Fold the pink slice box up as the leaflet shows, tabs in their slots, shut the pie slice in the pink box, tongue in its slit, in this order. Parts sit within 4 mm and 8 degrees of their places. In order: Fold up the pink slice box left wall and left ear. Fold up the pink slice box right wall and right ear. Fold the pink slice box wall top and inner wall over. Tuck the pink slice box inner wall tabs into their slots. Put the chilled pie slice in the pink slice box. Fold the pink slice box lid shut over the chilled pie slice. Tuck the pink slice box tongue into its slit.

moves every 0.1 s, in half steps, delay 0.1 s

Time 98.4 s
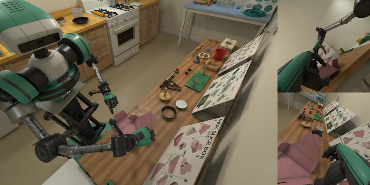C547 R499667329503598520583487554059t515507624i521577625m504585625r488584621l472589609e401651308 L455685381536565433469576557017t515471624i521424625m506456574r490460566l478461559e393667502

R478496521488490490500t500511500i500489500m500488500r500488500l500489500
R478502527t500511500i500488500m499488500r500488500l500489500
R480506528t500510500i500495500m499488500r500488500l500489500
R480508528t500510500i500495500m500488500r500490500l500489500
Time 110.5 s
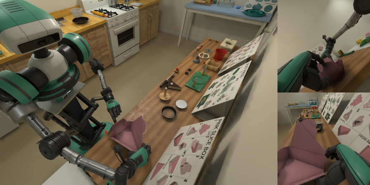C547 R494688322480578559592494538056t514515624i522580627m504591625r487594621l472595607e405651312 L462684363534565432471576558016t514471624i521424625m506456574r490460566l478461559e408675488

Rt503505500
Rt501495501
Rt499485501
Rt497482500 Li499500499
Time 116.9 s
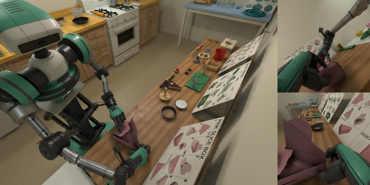C547 R494690323480578559592494538044t516522626i521571626m504591625r487594621l472595607e404652312 L469686351533575442463566565015t514471624i519425626m506456574r490460566l478461559e419679474

Rt501501500i500499500 Lt501499500i499494498
Rt501506498i499493499 Lt500501500i503494499
Rt501507498i499488498 Li505497500
Ri499487497 Li505502501
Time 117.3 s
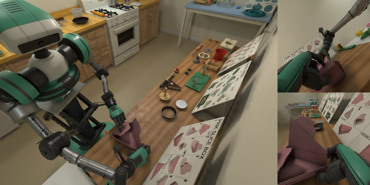C547 R494690323480578559592494538042t516523625i521569626m504591625r487594621l472595607e404652312 L469686351533575442463566565018t515470624i520418624m506456574r490460566l478461559e419679474

Rt502505498i499488497 Li504507502
Rt502505498 Li503507502
Ri500498500 Li500507501
Rt501505499i500504501 Lt500501500i497507500
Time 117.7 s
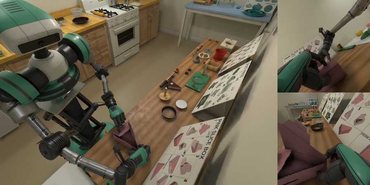C547 R494690323480578559592494538037t516525624i520562624m504591625r487594621l472595607e404652312 L469686351533575442463566565016t515471624i524425626m506456574r490460566l478461559e419679474

Li495506499
Ri501505501 Li496501498
Rt501503499i501505501 Li495494498
Rt501504499i502505500
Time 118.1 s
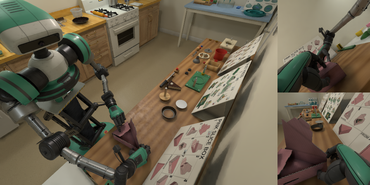C547 R494690323480578559592494538038t517528623i521569626m504591625r487594621l472595607e404652312 L469686351533575442463566565016t515472624i519426625m506456574r490460566l478461559e419679474

Ri501502500 Lt500499500i500491499
Rt501503499i500497499 Li505493500
Rt501503499i499491499 Li506496501
Li505504502
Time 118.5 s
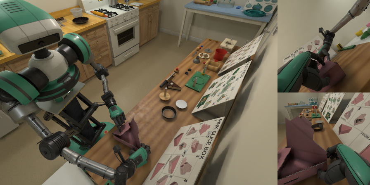C547 R494690323480578559592494538037t517529623i522570626m504591625r487594621l472595607e404652312 L469686351533575442463566565020t515471624i522417624m506456574r490460566l478461559e419679474

Li504507502
Li502507501
Li498509500
Li495510499
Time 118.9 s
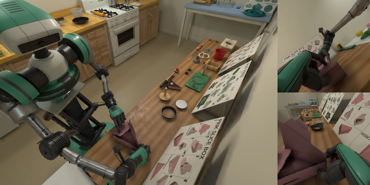C547 R494690323480578559592494538035t517529622i522567625m504591625r487594621l472595607e404652312 L469686351533575442463566565016t515471624i524424626m506456574r490460566l478461559e419679474

Li495509498
Li496501498
Lt500499499i496494498
Li498492499
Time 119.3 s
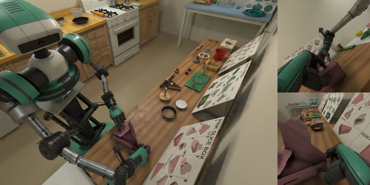C547 R494690323480578559592494538035t517529622i522567625m504591625r487594621l472595607e404652312 L469686351533575442463566565014t515471624i518428624m506456574r490460566l478461559e419679474

Li501489500
Lt500501500i506489501
Li505495502
Lt500501501i505505502
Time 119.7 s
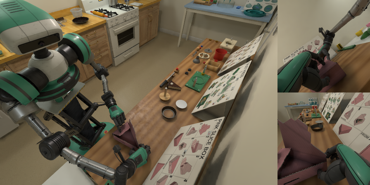C547 R494690323480578559592494538035t517529622i522567625m504591625r487594621l472595607e404652312 L469686351533575442463566565020t515471624i522415625m506456574r490460566l478461559e419679474

Li503507502
Li501509501
Lt500499500
hold
